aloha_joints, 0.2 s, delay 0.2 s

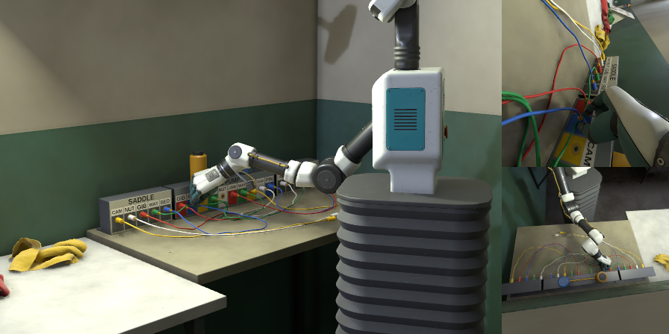R joints 37 8 70 26 -55 -79, 691 -285 873, 56 -35 -75, 54 84 0, 0, tips 14 39 124, 16 60 125, 7 45 63, -10 42 57, -22 42 51. Torso joints 360. Base. Camera -135 1804 1442, 29 -94 -20, -96 -29 -1
[0.645, 0.148, 1.214, 0.458, -0.957, -1.374, 0.00, 0.014, 0.039, 0.124, 0.016, 0.060, 0.125, 0.007, 0.045, 0.063, -0.010, 0.042, 0.057, -0.022, 0.042, 0.051, 0.360, 0.000, 0.000, 0.000]

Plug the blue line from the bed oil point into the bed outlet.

[0.645, 0.147, 1.214, 0.456, -0.956, -1.372, 0.16, 0.015, 0.026, 0.125, 0.015, 0.067, 0.126, 0.006, 0.044, 0.073, -0.010, 0.041, 0.065, -0.021, 0.039, 0.059, 0.360, 0.000, 0.000, 0.000]
